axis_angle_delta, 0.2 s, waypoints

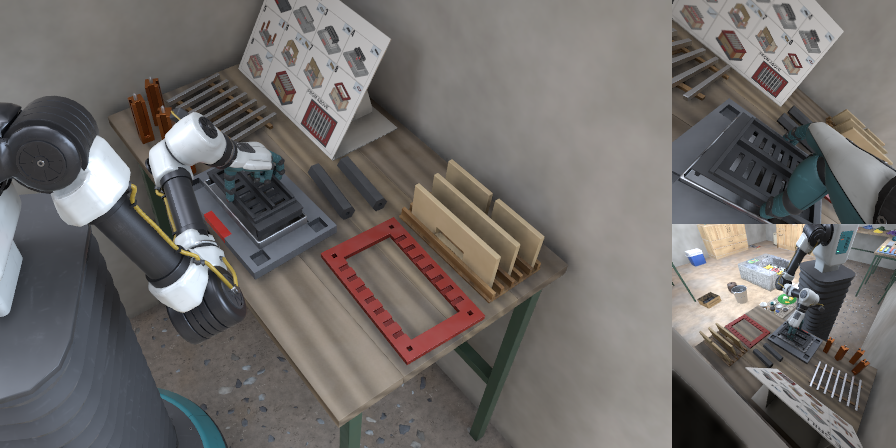R 318 -409 88, 1 -2 -100, 50 -86 2, 94, tips 15 -6 124, 24 103 125, 6 102 126, -10 43 56, -22 42 51. Base. Camera -652 -467 1071, 65 -8 -76, -11 -99 0

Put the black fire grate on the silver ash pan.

position: 0.0 0.0 -0.6; gripper: 7.9; thumb: 0.0 2.3 0.2; index: -0.1 -1.3 0.2; middle: 0.0 -1.0 0.0; ring: 0.0 0.0 0.0; little: 0.0 0.0 0.0
base: 0.0 0.0 0.0
